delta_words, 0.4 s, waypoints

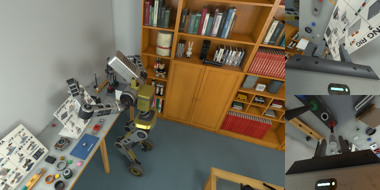R -337 1029 1575, -14 98 -11, 66 1 -76, 40. L -495 911 1097, 0 94 35, -100 0 1, 45. Base. Camera 1227, 2 62 78, 100 -3 0

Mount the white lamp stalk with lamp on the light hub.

R right 1 up 11 tipright 1 L down 1 B500500500
